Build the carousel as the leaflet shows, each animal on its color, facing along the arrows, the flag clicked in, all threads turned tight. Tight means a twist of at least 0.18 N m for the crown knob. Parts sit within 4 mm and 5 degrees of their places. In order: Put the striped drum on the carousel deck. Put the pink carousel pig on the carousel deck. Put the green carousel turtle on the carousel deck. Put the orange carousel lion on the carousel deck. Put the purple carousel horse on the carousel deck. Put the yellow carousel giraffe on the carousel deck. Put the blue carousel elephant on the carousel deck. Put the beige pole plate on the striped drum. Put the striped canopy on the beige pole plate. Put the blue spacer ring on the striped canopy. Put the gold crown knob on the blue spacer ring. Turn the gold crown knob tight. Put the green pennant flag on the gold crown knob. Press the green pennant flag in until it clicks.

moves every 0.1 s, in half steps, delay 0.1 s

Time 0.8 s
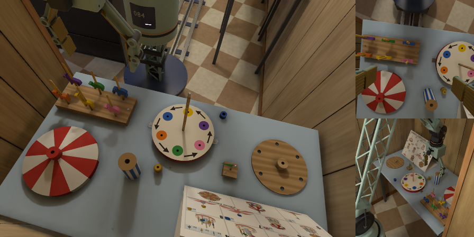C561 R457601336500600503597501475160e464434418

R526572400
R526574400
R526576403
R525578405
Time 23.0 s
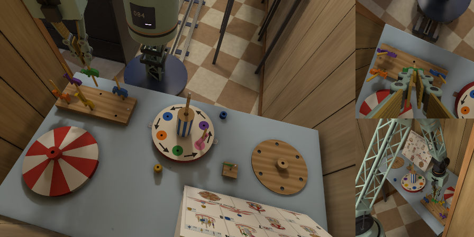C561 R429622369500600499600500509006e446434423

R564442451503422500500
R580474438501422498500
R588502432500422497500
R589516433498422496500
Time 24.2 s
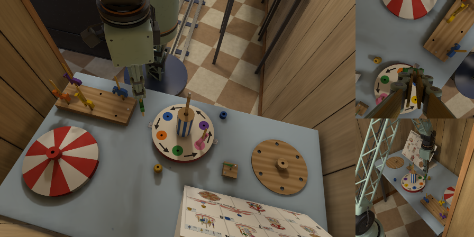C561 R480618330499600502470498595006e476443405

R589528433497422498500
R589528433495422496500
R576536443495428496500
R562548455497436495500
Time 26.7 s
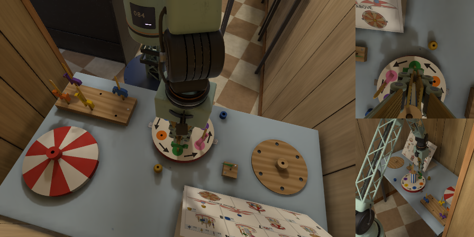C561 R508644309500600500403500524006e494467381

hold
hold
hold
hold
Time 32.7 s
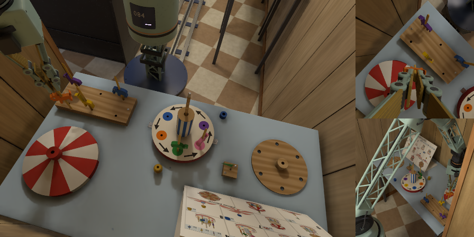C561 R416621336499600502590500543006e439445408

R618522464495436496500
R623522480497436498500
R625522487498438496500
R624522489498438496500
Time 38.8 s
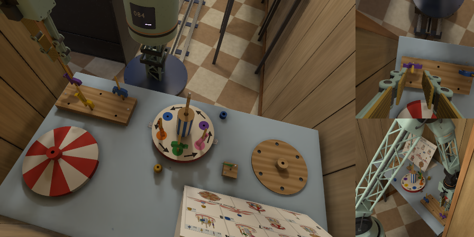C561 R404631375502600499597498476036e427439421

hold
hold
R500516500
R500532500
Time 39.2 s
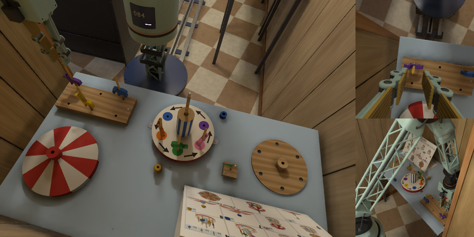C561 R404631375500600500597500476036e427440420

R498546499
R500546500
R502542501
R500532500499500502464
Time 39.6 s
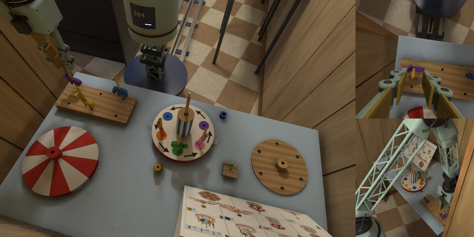C561 R404641375500600500597500476036e424445413

R500518500
hold
hold
hold
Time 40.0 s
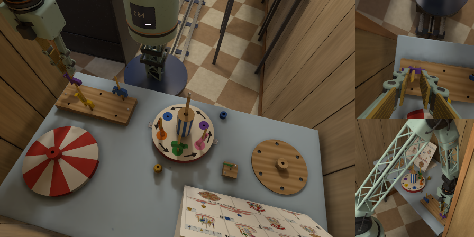C561 R404644376500600500597500476018e422448410

hold
hold
hold
R500496500
R500478500
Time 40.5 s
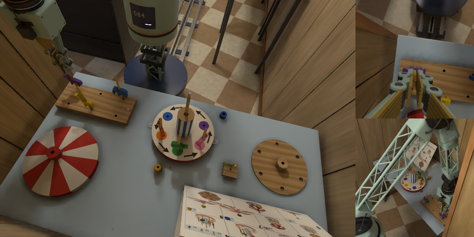C561 R404644375500600500597500476006e422448410

R500458500
R504442501
R514436501
R542448502
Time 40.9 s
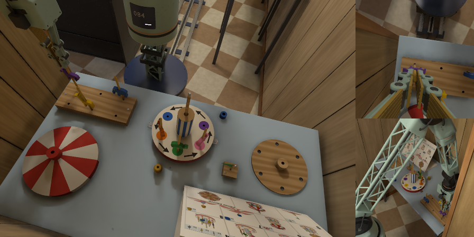C561 R405634375499600499597500476006e426443416

R570468505
R599488507501500498500
R617496511
R627498511501504496500
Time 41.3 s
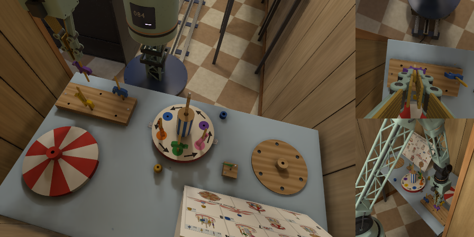C561 R422628377498600499597502476006e438436421

R629500511501510496500
R629500508501520493500
R628500502501530493500
R623500493501532493500
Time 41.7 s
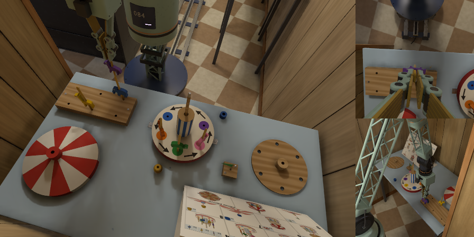C561 R450628379497600499593503464006e456433421

R625500484501532493500
R622500475501532493500
R623500465501532493500
R619500454501534493500
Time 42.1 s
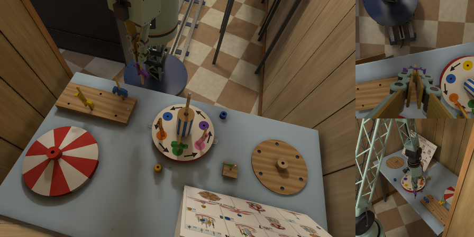C561 R480627373497600500580502440006e478434419

R616498444501534493500
R612500433498534493500
R607502427498532493500
R602500423498532493500
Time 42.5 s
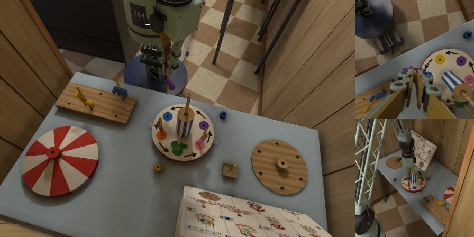C561 R501627362497600501564502423006e489437415

R600500419497534495500
R599500418497534495500
R595502422497532495500
R579514435497526495500
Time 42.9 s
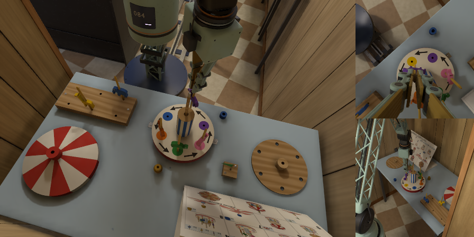C561 R525627343498600502540502409006e504446406

R560530451495522496500
R532540472495516496500
R514540488497512495500
R502526497
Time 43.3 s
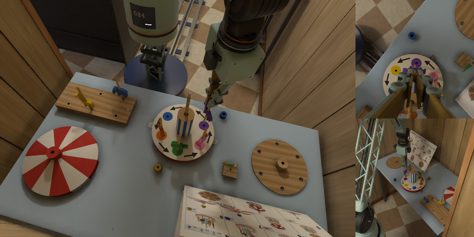C561 R534634336499600501528501404006e510454399

hold
hold
hold
R501514498
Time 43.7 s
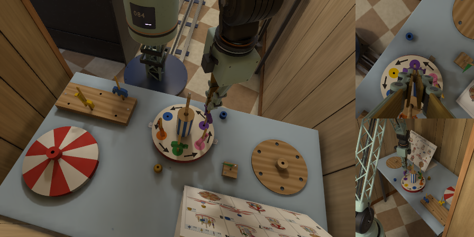C561 R534635336501600500528500404006e509454399

R500524500
R498530499
R497528500
R497528500
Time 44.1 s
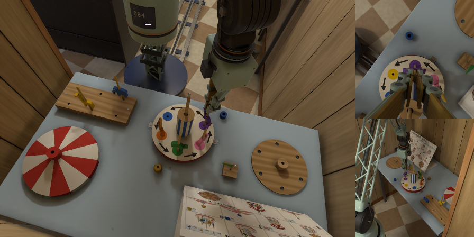C561 R534641336500600500528500404006e511457395

R497526500
R499514502
R500504500
hold
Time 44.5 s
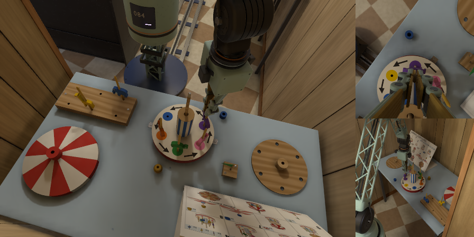C561 R533644336501600500528500404006e511459394

hold
R500500500502500501525
hold
hold
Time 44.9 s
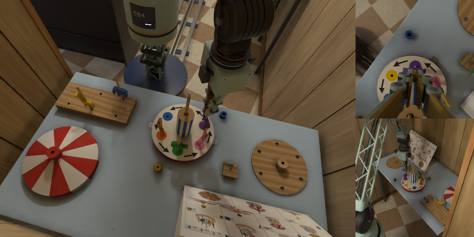C561 R533644336500600500528500404011e511459393

R500500500
hold
hold
R500490500
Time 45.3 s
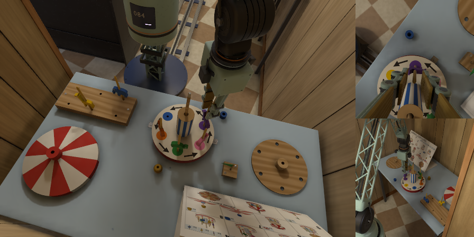C561 R533645336500600501528500404032e511460393

R500470500
R493446505
R483428515
R464430530500500500500
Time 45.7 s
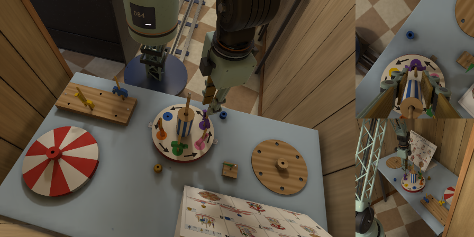C561 R532636337500600500528500404032e510455397

R440444549
R420466562502494501505
R406484566502480501500
R396496557502466501500
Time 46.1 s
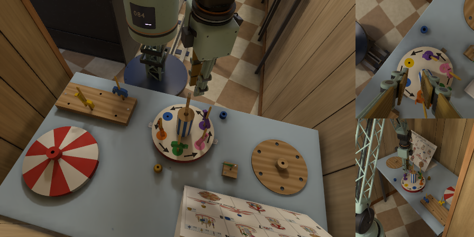C561 R518625348501600499531498405034e500443409

R385500542503454502500
R380500522505448504500
R380500507505446504500
R377500497503446505500
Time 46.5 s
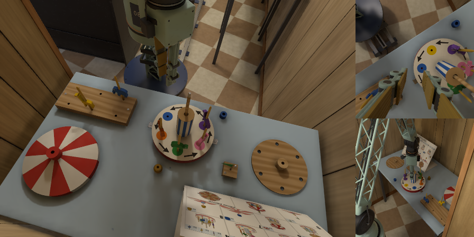C561 R493625355502600499563498422036e485438414

R377498491502446504500
R378498490501444506500
R375500490501444506500
R378500490501452506500
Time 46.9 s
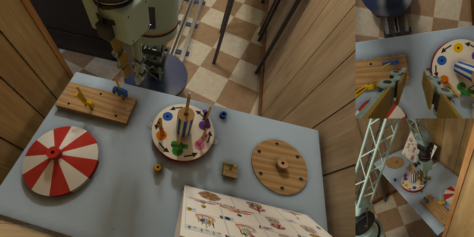C561 R467624353502600500589498455036e469437413

R375500490501466506500
R378500490501480506500
R379500491
R392508491
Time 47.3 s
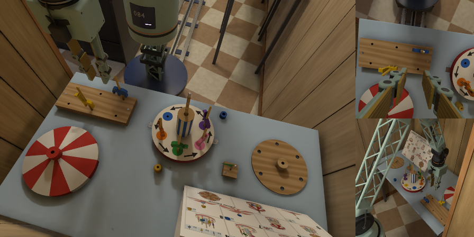C561 R437624351503600500597498476036e449439412

R413518494
R441530494
R471538498
R490532497
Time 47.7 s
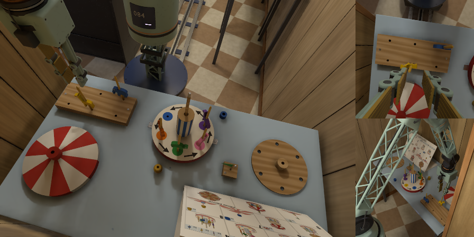C561 R424628350502600501597498476036e441443410

R497516500
hold
hold
hold
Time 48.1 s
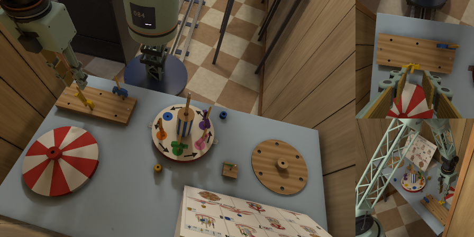C561 R423631350500600500597500476037e441445407

R500516500
R500532500
R500546497
R500546500
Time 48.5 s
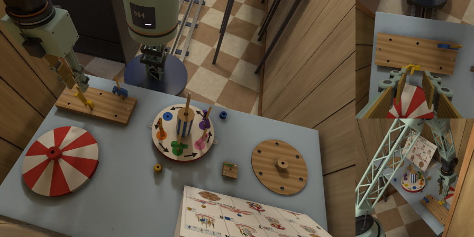C561 R423636350500600501597500476037e440447404

R500542500
R500532500497500500463
R500518500
hold
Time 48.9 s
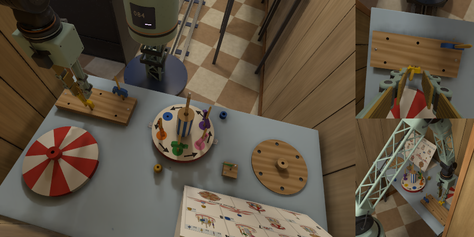C561 R423644350500600500597500476029e438453398

hold
hold
hold
R500496500
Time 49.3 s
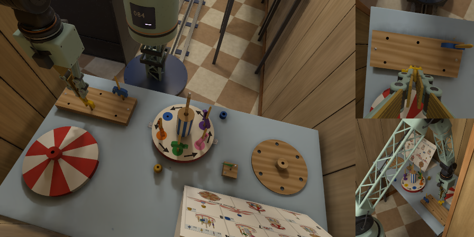C561 R423644350500600500597500476006e438453398

R500480500
R500462500
R504442501
R513436500
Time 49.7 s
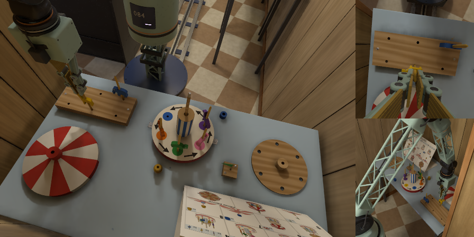C561 R424637350500600499597500476006e440448403

R536448500
R562468499503500500500
R591484498
R611494499
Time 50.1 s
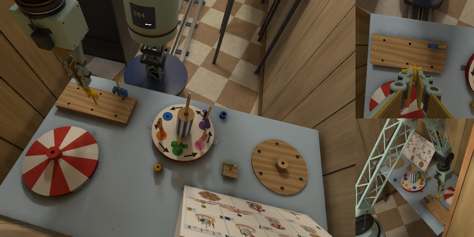C561 R433628350499600500597501475006e446443408

R622498500
R624500502
R624498502
R622500500
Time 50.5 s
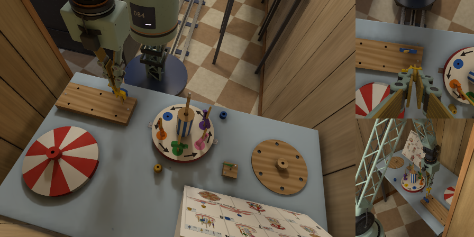C561 R460628350497600500597502475006e463441408

R624498502
R625498500
R625498500
R622500500
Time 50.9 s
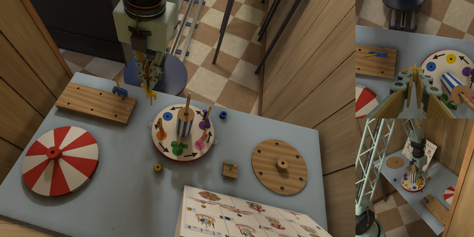C561 R487627350497600500597502475006e480440409

R620500501
R615502500
R592516499
R564532500
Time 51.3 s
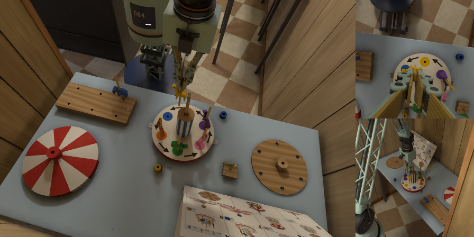C561 R514628350497600500597503476006e498443409

R536540500
R513538500
R501522498
hold
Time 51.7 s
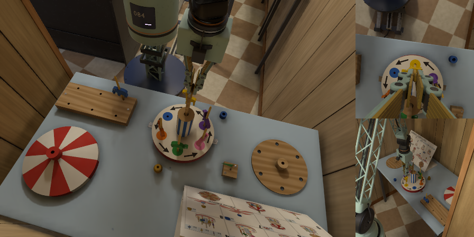C561 R519635350499600500597501476006e502447405

R500500500
hold
hold
hold
R500512500
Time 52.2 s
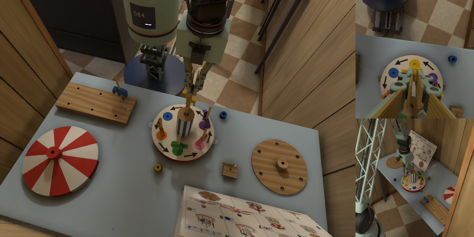C561 R519635350500600500597500476006e502447404

R500524500
R498530499
R498526499
R498526499
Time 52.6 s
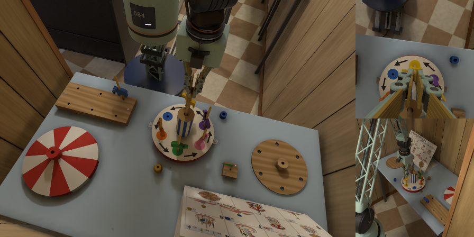C561 R519640350500600501597500476006e502450401

R498526499
R498514499
hold
R500500500
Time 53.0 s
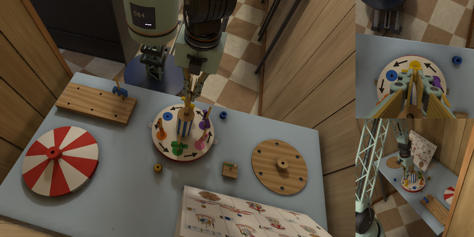C561 R518644350500600500597500475006e503453398

hold
R500500500500500500525
hold
hold
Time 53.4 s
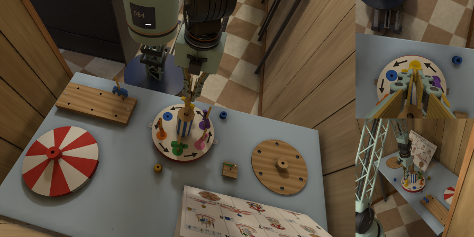C561 R518644350500600500597500475006e503453398

hold
hold
hold
R500498500
